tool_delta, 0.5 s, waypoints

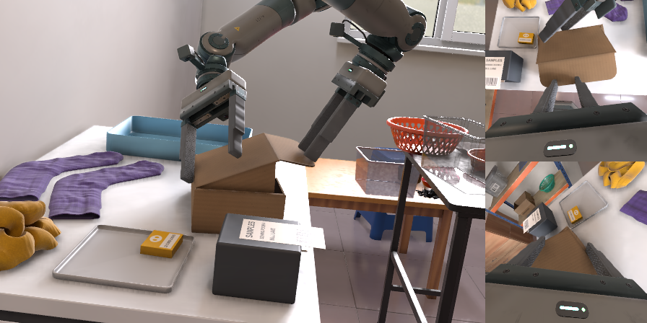R -31 270 1010, 6 65 -76, -68 58 45, 106. L 142 237 1039, -49 87 -4, -9 0 100, 45. Camera 374, 2 25 97, 100 -9 0

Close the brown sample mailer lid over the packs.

R496496501501499502499 L518499534501486500500
